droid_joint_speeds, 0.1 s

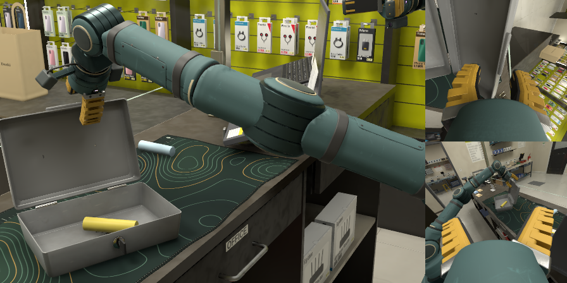R joints -9 -20 -10 129 70 53 76, 398 -127 372, 49 86 -11, 87 -50 -5, 87. L joints 25 59 70 37 119 -69 68, 795 293 227, 58 -29 -76, 69 -34 65, 51. Torso joints 143. Camera 47 1029 504, 50 -80 -33, -85 -52 -2

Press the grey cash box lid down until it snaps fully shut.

[0.01, 0.02, -0.02, -0.01, 0.00, 0.02, -0.01, 0.00, -0.06, 0.02, -0.02, -0.08, -0.01, -0.02, -0.02, 0.44, 0.000]
